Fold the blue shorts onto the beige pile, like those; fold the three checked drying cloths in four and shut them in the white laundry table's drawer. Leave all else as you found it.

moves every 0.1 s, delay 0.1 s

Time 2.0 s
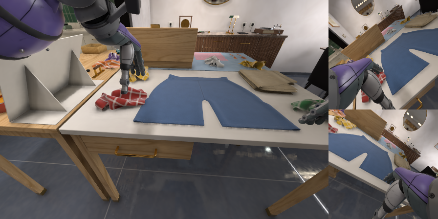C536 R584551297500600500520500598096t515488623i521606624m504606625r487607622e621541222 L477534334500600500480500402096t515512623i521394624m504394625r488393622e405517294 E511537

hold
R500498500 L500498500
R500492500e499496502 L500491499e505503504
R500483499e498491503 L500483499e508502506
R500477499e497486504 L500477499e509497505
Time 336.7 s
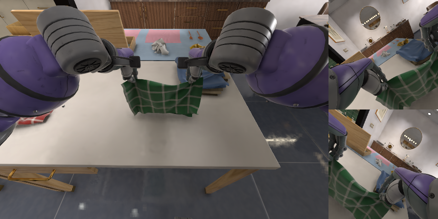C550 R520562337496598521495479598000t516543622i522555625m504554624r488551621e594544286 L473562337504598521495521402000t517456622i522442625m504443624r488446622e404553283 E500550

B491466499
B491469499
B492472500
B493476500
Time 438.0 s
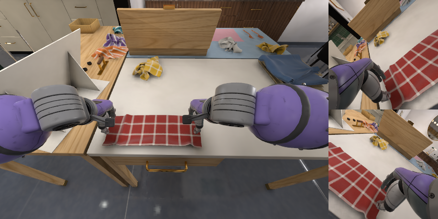C550 R527591316500600495491505600036t515522625i521572625m504572626r487573622e603551276 L447591316485599499498499400038t515480624i521427626m504427626r487426622e386554261 E500550

R525481524503494501500 L475487519509504513500e494487497
R526483524503493501500 L473490516509504513500
R527484525504493501500 L471493511509503514500t500503500i500498500m500497500r500497500
R527484526504494501500t500498500i500502500m500501500r500502500 L470496507509503514500i500498500
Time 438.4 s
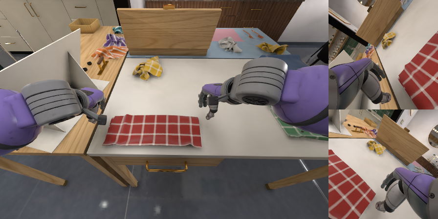C550 R536584325500600499483501599041t515519625i521575625m504575626r487575622e609545271 L437587323469594511493509401044t515483624i521423626m504423626r487423622e383550260 E500550

R526484527504494501500m500502500 L469501500510503514500m500498500r500498500
R525486527503494501500 L467505495510503513500
R524487527503494500500 L465509489510502513500
R523488526503494500500 L465511486509502512500t501501500i500499500m500499500r500499500
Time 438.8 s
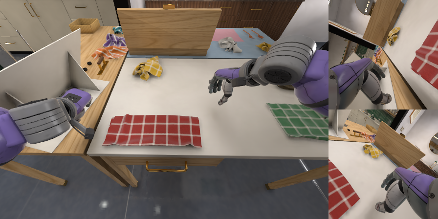C550 R547578337498600504474496597044t515518625i521576625m504577626r487577622e613540265 L423587323452584525486520403049t514485624i521422626m504421626r487421622e378546251 E500550

R520490523503495501500 L469512484507502511500
R517493519503496501500t500498500i500501500m500501500r500501500 L474512485506501509500i500499500
R512496513502497501500 L481510488505500506500
R508497510501498500500i500501500 L486507491503500504500
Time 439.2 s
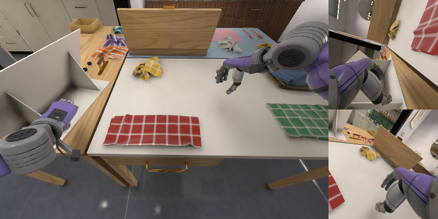C549 R555574346497600508467492594045t514517625i521577625m504577626r487577622e614539264 L411592317441573534480528406050t515486624i521421626m504420626r487420622e374540239 E500550

L493504495
hold
L500500500500500500500
hold
L499500500
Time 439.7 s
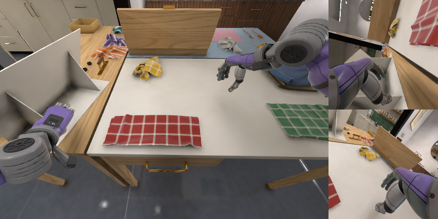C550 R556574347497600508466491594047t514516625i521577625m504578626r487578622e614538264 L408593316439571535480529407050t515486624i521421626m504420626r487420622e373538236 E500550

L497501500
L495501500
R501500500 L491501500
L488501501
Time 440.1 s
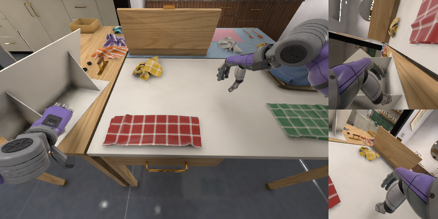C550 R556574347497600508466491594047t514516625i521577625m504578626r487578622e614539264 L407593316439571535479529407050t515486624i521421626m504420626r487420622e373537235 E500550

L484502501500499500500
L483502501
L482502501
L481502502
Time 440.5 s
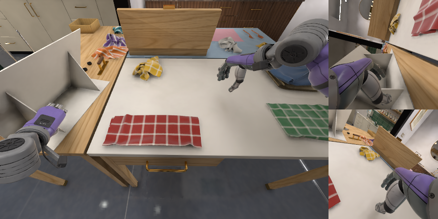C550 R556574347497600508466491594047t514516625i521577625m504578626r487578622e614538264 L400594316439571535480529406050t515486624i521421626m504420626r487420622e373533232 E500550

L480502502
L482502503
L485502503
L486502503
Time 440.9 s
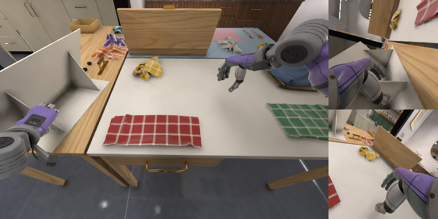C549 R556574347497600508466491594047t514516625i521577625m504578626r487578622e614538264 L392595317439571535480529406050t515486624i521421626m504420626r487420622e372529230 E500550

L489501502
L492501501
L497501501
hold
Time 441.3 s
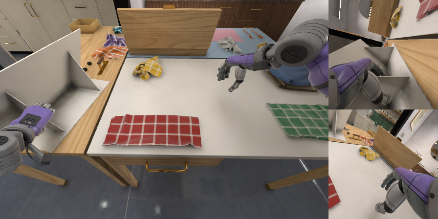C550 R556574347497600508466491594047t514516625i521577625m504578626r487578622e614538264 L388595318439571535480529406050t515486624i521421626m504420626r487420622e372527228 E500550

hold
Lt500498500i500502500m500503500r500502500
Lt500495500i500503500m500502500
Lt500498500i500502500m500502500r500502500
Lt500497500i500502500m500501500r500504500
Lt500490498i500506499m500504499
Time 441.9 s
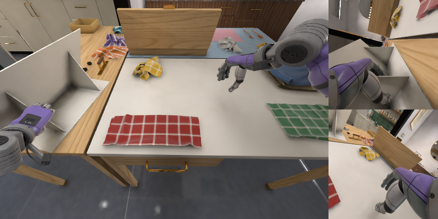C550 R556574347497600508466491594047t514516625i521577625m504578626r487578622e614538264 L388596318439571535480529406045t515483624i521423626m504422626r487422622e372527229 E500550

Lt500498500i500502500m500501500
Lt500492499i500505499m500503499r500503500
Lt500502501i500501500m500502500
Lt500498500i500502500m500501500
Lt500491498i500506499m500503499
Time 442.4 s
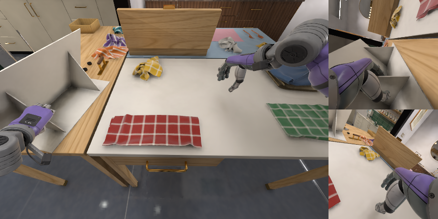C550 R556574347497600508466491594047t514516625i521577625m504578626r487578622e614538264 L388596318439571535480529406035t515477624i521428625m504426625r487427622e372527229 E500550

Lt500499500i500502500m500504500r500503500
Lt500498500m500501500
Lt500494499i500503500m500502500
Lt500503501i500498501m500499501
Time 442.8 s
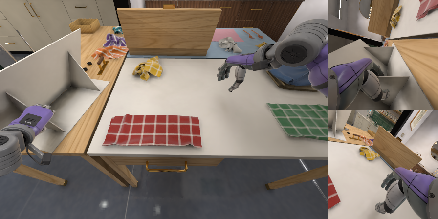C550 R556574347497600508466491594047t514516625i521577625m504578626r487578622e614538264 L388596318439571535480529406029t515474624i521431625m504428625r487429622e372527229 E500550

Lt500497500i500502500m500502500r500503500
Lt500503501
Li500501500m500501500
Lt500493498i500505499m500502499
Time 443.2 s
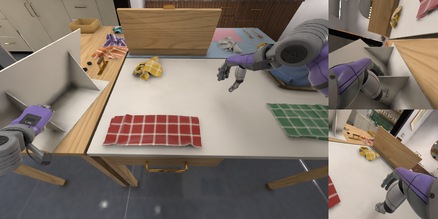C550 R556574347497600508466491594047t514516625i521577625m504578626r487578622e614538264 L388596318439571535480529406026t515472624i521432625m504430625r487432622e372527229 E500550

Lt500501500i500501500m500501500
Lt500498500i500501500
Lt500495499i500503500m500502500r500503500
Lt500501501i500501501m500504501
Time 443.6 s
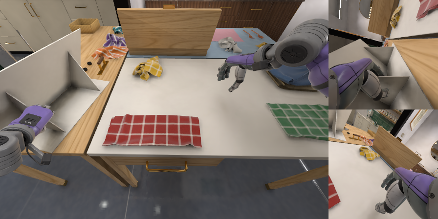C550 R556574347497600508466491594047t514516625i521577625m504578626r487578622e614538264 L388596318439571535480529406023t515470624i521434625m504431625r487432622e372527229 E500550

Lr500502500
Lt500500501i500501500m499500500
Lt501490498i500506498m500502499r500502500
Lt501482495i500510497m500504498
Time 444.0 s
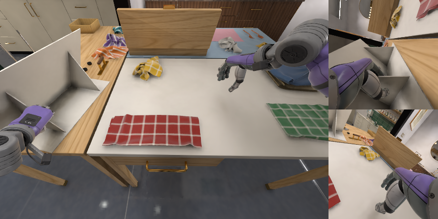C550 R556574347497600508466491594047t514516625i521577625m504578626r487578622e614538264 L388596318439571535480529406019t515469624i521436625m504434625r487435622e372527229 E500550

Lt499501500i500501500m500502500
Lt499504501
Lt500499500i499500500m500501500r500503499
Lt502486496i499507498m500504499r500504499
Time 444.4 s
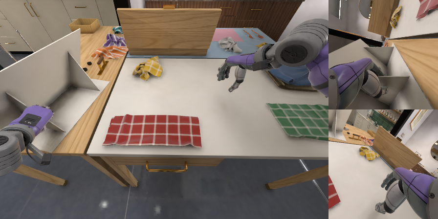C550 R556574347497600508466491594047t514516625i521577625m504578626r487578622e614538264 L388596318439571535480529406012t515464623i521439625m504436625r487436622e372527229 E500550

Lt502481493i500510496m500505498
Li500508497m500504498
Li500507498m500503499r501504499
hold
L500499500
Lt502487494i500507497m501504499
Lt502487495i500508497
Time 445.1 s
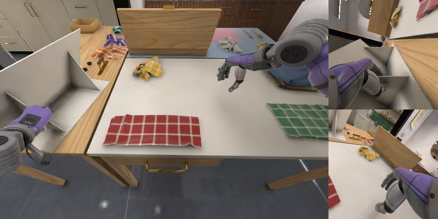C550 R556574347497600508466491594047t514516625i521577625m504578626r487578622e614538264 L388596318439571535480529406000t516457621i521445624m504440624r488437622e372527228 E500550

hold
Lt502486494r500504498
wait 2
L501500500i499508497
L503500500501499500500r500503499
L505500501501498500500
L507500501500498500500
L509500501500498500500
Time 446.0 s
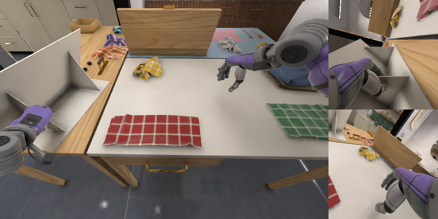C549 R556574347497600508466491594047t514516625i521577625m504578626r487578622e614538264 L389596318439571534481529406000t516457622i521445624m505440624r487437621e372528229 E500550

L510500501500497500500
L510500502500497500500
L510500502500497500500
L510500502500497500500
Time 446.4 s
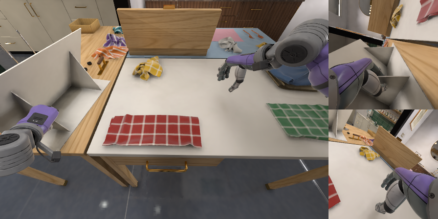C549 R556574347497600508466491594047t514516625i521577625m504578626r487578622e614538264 L393596318438571532485529406000t516457622i521445624m505440624r487437621e372532232 E500550

L510500502500497500500
L511500502
L511500502501498500500
L510500501501497500500
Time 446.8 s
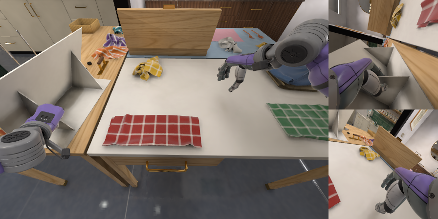C550 R556574347497600508466491594047t514516625i521577625m504578626r487578622e614538264 L397596319436571530488529405000t516457622i521445624m505440624r487437621e373536235 E500550

L510500501500497500500
L510500502500497500500
L510500502500497500500
L510500502500497500500e504509512
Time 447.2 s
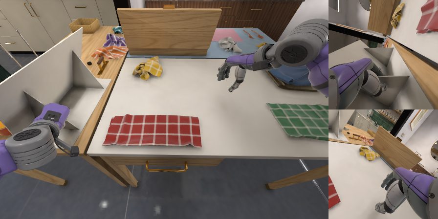C549 R556574347497600508466491594047t514516625i521577625m504578626r487578622e614538264 L402596320435571527492529405000t516457622i521445624m505441624r487437621e375543240 E500550

L509500502500497501500
L509500502
L508500501500498500500
L506500501t503486494i499509497
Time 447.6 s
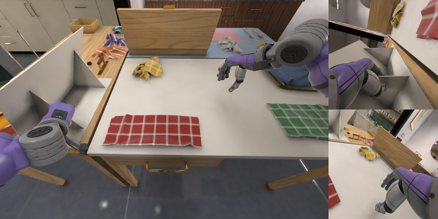C550 R556574347497600508466491594047t514516625i521577625m504578626r487578622e614538264 L405596320434571525495529404000t516457622i521445624m505441624r487437621e376545243 E500550

L504500501500499500500
hold
hold
hold
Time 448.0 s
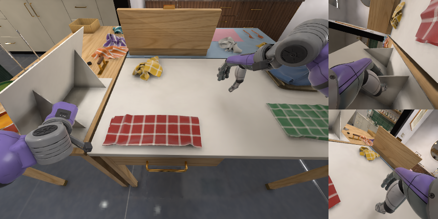C549 R556574347497600508466491594047t514516625i521577625m504578626r487578622e614538264 L407596321434571524496529404000t516457622i520445624m505441624r487437621e377547245 E500550

Lt503488496i500508497
Lt503490497i500507498m499502500r500502500
Lt501495499i500503499m500501500r500501500
L500500500t500500499i499500500m500500499r500500499
Lt500501499i500499499m501499499r500499500
Lt500501499i500499499m500498499r500498500
Li500499500
Lm500499500
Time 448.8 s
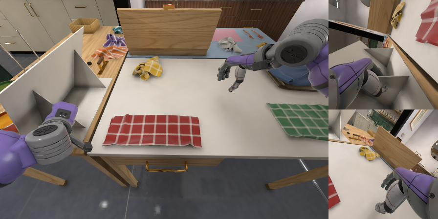C550 R556574347497600508466491594047t514516625i521577625m504578626r487578622e614538264 L407595321434571524496529404003t516459622i520443624m505439624r487436622e377547245 E500550

Lt500507501i500495501m500496501r500497500
Lt500510502i501494501r500498500
Lt499510502m500497501r501500500
Lt499507501i501496500r500501500
Lt500508501i500494500m500496501r500498500
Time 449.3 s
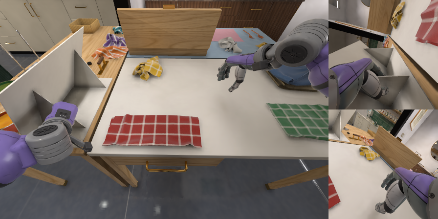C550 R556574347497600508466491594047t514516625i521577625m504578626r487578622e614538264 L407595321434571524496529404016t515467623i521437625m504435624r487433622e377547245 E500550

hold
Lr500497500
Lt500502500
Lt500505500i500496500m500496500r500496500
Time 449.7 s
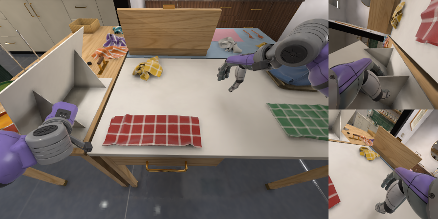C550 R556574347497600508466491594047t514516625i521577625m504578626r487578622e614538264 L407596321434571524496529404028t515475624i521431625m504431625r487431622e377547245 E500550

Lt500504500
hold
hold
L502500500
L506499500
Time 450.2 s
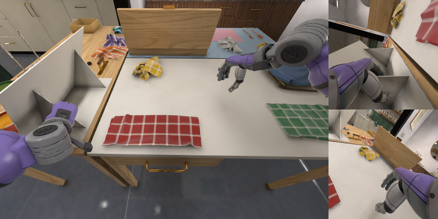C550 R556574347497600508466491594047t514516625i521577625m504578626r487578622e614538264 L407595321434571524496529404036t515479624i521427625m504428625r487427622e377547245 E500550

L511498500
L516497500500500499500
L521496501500500498500t500503500i500498500m500497500r500497500
L525495501499501497500
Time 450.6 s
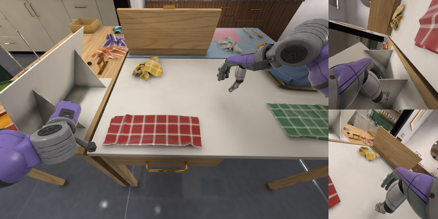C550 R556574347497600508466491594047t514516625i521577625m504578626r487578622e614538264 L411595321434571524497529404036t515479624i521427625m504427625r487427622e378550247 E500550

L527495501499501496500i500498500
L527494501498501495500
L527493502498502494500t500502500i500498500m500498500r500498500e511508518
L526493503498502493500e510506517
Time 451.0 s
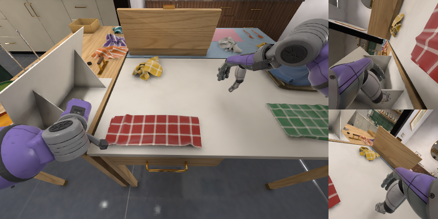C550 R556574347497600508466491594047t514516625i521577625m504578626r487578622e614538264 L422593321439575524497528404041t515481624i521425625m504425625r487424622e383555253 E500550

L527493504498502492500e510505517
L527492505497503490500e509504514
L523492505496503489500
L520493505497503489500
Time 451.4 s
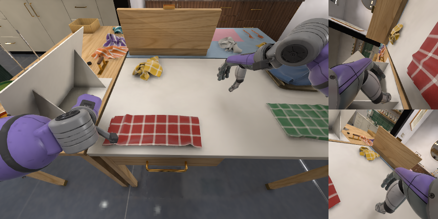C550 R556574347497600508466491594047t514516625i521577625m504578626r487578622e614538264 L433590322448583523497525403044t515483624i521424625m504423625r487423622e386557260 E500550

L516494505497502490500t500501500i500499500m500499500r500499500
L512495504498502492500
L508497503499501495500
Lt500501500i500499500
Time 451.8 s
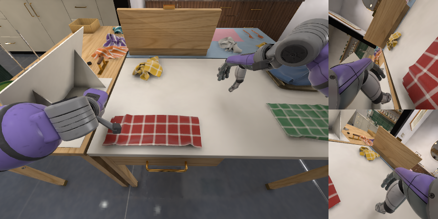C550 R556574347497600508466491594047t514516625i521577625m504578626r487578622e614538264 L441588324461590521497521402046t515483624i521423625m504422625r487422622e388558263 E500550

hold
hold
B500499500
B501494500
B501487500
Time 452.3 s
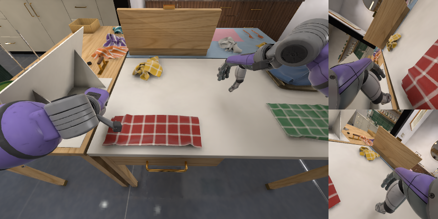C549 R556574347497600508466491594047t514516625i521577625m504578626r487578622e614538264 L442587325463591521497521402047t515484624i521422625m504422625r487422622e389558263 E500550

B502479501
L502499500 B502473501
B503468501
B503466501
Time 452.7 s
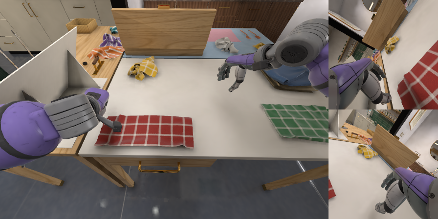C550 R556574347497600508466491594047t514516625i521577625m504578626r487578622e613538264 L442587325463591521497521402047t515484624i521422625m504422625r487422622e387558263 E500550

B503465501
B503466501
B503468501
B503472501
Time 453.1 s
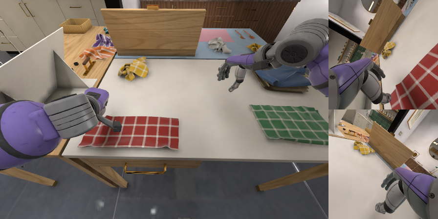C549 R556574347497600508466491594047t514516625i521577625m504578626r487578622e612538264 L441587325463591521497521402047t515484624i521422625m504422625r487422622e387558263 E500550

B502478501
B501485501
B501492501
B502495500
